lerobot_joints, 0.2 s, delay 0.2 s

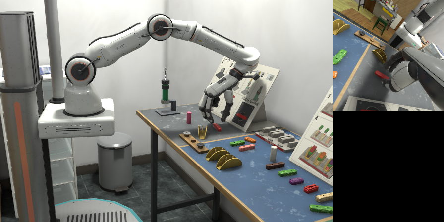R joints 0 56 58 -49 130 130, 632 -34 48, -1 0 -100, -100 -6 1, 36, tips 21 38 176, 34 95 178, 9 95 177, -14 57 94, -30 55 84. Torso joints 466. Base. Camera 179 -1395 549, 16 94 -32, 99 -16 1
{"j1.pos": 0.3, "j2.pos": 56.0, "j3.pos": 58.3, "j4.pos": -49.2, "j5.pos": 129.7, "j6.pos": 129.9, "grip.pos": 27, "thumb_x.pos": 21.1, "thumb_y.pos": 37.7, "thumb_z.pos": 176.4, "index_x.pos": 33.6, "index_y.pos": 95.0, "index_z.pos": 177.8, "middle_x.pos": 8.9, "middle_y.pos": 95.3, "middle_z.pos": 177.4, "ring_x.pos": -14.0, "ring_y.pos": 57.2, "ring_z.pos": 93.7, "little_x.pos": -30.3, "little_y.pos": 55.2, "little_z.pos": 84.4, "t1.pos": 465.9, "forward.pos": 0.0, "left.pos": 0.0, "turn_left.pos": 0.0}

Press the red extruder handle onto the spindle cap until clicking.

{"j1.pos": 0.5, "j2.pos": 57.5, "j3.pos": 58.8, "j4.pos": -47.1, "j5.pos": 125.5, "j6.pos": 132.0, "grip.pos": 14, "thumb_x.pos": 22.0, "thumb_y.pos": 46.3, "thumb_z.pos": 175.1, "index_x.pos": 32.8, "index_y.pos": 90.4, "index_z.pos": 176.8, "middle_x.pos": 8.9, "middle_y.pos": 91.2, "middle_z.pos": 176.3, "ring_x.pos": -14.0, "ring_y.pos": 57.2, "ring_z.pos": 91.4, "little_x.pos": -29.8, "little_y.pos": 55.7, "little_z.pos": 82.7, "t1.pos": 466.0, "forward.pos": -0.2, "left.pos": 0.1, "turn_left.pos": 0.0}
